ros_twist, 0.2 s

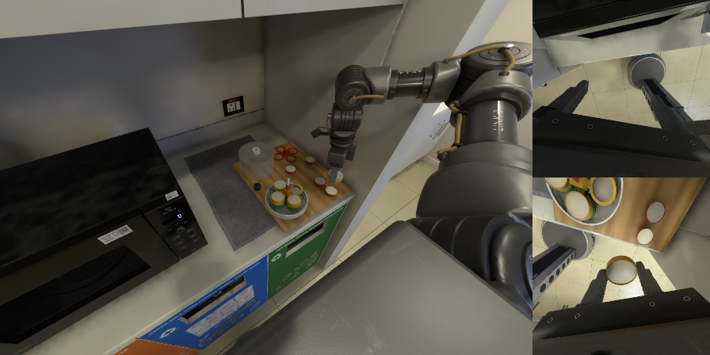R 388 -491 1122, -11 -6 -99, 51 -86 0, 51. L 350 329 1321, 0 0 -100, -34 -94 0, 110. Base. Head -32 46. Camera 118 -43 1586, 59 -37 -72, -53 -85 0

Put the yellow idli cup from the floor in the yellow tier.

right_twist: {linear: {x: 0.036, y: 0.028, z: -0.036}, angular: {x: 0.00, y: 0.00, z: 0.35}}
right_gripper: {position: 0.048}
left_twist: {linear: {x: 0.000, y: 0.000, z: 0.000}, angular: {x: 0.00, y: 0.00, z: 0.00}}
left_gripper: {position: 0.110}
cmd_vel: {linear: {x: 0.000, y: 0.000}, angular: {z: 0.00}}
head: {pan: 0.00, tilt: 0.00}
